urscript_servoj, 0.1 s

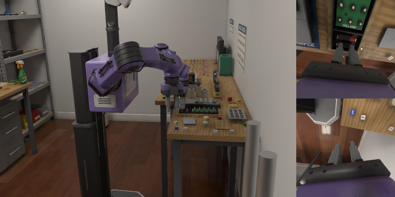R joints 133 44 60 131 89 88 -63, 356 -125 142, 0 0 -100, 92 38 0, 28. L joints 109 66 63 133 -63 -93 -86, 373 218 44, 0 0 -100, 2 -100 0, 19. Torso joints 674. Base. Camera 524 -1441 589, -20 94 -29, 98 20 -3
servoj([2.3213, 0.7745, 1.0493, 2.2819, 1.5530, 1.5344, -1.1053]) # right
rq_move(179) # right
servoj([1.9057, 1.1584, 1.0970, 2.3185, -1.0992, -1.6241, -1.5063]) # left
rq_move(202) # left
set_torso([0.674])
set_base([0.000, 0.000, 0.0000])

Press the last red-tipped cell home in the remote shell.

servoj([1.8941, 1.1557, 1.0916, 2.3157, -1.1175, -1.6116, -1.5096]) # left
set_base([0.000, 0.000, 0.0001])
